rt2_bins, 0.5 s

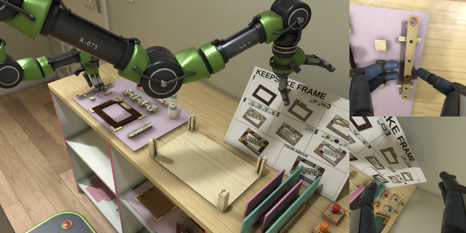R 721 -590 327, 61 -35 -71, 61 -36 71, 126, tips 0 -75 146, 12 74 147, -12 74 147. L 486 261 29, 0 0 -100, 2 100 0, 32, tips 0 25 129, 12 -24 130, -12 -24 130. Base. Camera -78 -876 769, 56 58 -60, 73 -69 1

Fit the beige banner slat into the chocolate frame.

0 128 128 128 128 128 128 0 128 128 128 128 128 128 128 128 128 128 128 128 128 128 128 212 128 124 128 128 133 128 128 132 128 128 128 128
